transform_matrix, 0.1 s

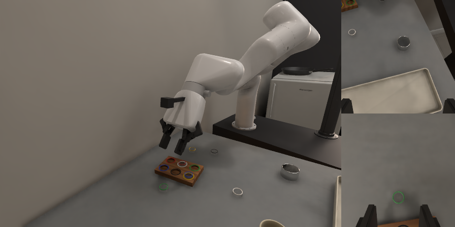R 672 -219 128, 66 12 -74, 17 -98 0, 46. L 466 199 220, -12 -66 -74, -99 12 4, 89. Camera 960 125 385, -60 -72 -35, -76 65 -5
right matrix: 0.733 0.175 0.657 0.672 0.130 -0.985 0.117 -0.219 0.668 0.000 -0.745 0.128; gripper: 0.046
left matrix: -0.061 -0.991 -0.115 0.466 -0.739 0.122 -0.662 0.199 0.671 0.045 -0.740 0.220; gripper: 0.089

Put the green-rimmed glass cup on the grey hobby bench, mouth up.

right matrix: 0.737 0.174 0.653 0.663 0.131 -0.985 0.115 -0.222 0.663 0.001 -0.748 0.139
left matrix: -0.061 -0.992 -0.114 0.466 -0.740 0.122 -0.662 0.199 0.670 0.044 -0.741 0.220
